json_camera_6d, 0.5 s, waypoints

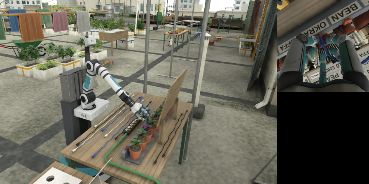R 64 208 1708, 72 68 13, 67 -62 -40, 41, tips 0 -29 147, 26 -9 147, 17 23 146, -17 23 146, -27 -9 146. Base. Camera 983, 3 -92 -40
{"arm": {"position": [0.064, 0.208, 1.708], "rotation": [0.192, -0.380, 0.905, 0.668, -0.625, -0.404], "gripper": 0.041, "thumb": [0.000, -0.029, 0.147], "index": [0.026, -0.009, 0.147], "middle": [0.017, 0.023, 0.146], "ring": [-0.017, 0.023, 0.146], "little": [-0.027, -0.009, 0.146]}, "base": [0.000, 0.000, 0.000]}

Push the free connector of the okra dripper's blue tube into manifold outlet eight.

{"arm": {"position": [0.000, 0.148, 1.696], "rotation": [0.192, -0.380, 0.905, 0.667, -0.625, -0.404], "gripper": 0.038, "thumb": [0.000, -0.027, 0.146], "index": [0.025, -0.008, 0.146], "middle": [0.016, 0.022, 0.146], "ring": [-0.016, 0.021, 0.146], "little": [-0.026, -0.008, 0.147]}, "base": [0.000, 0.000, 0.000]}
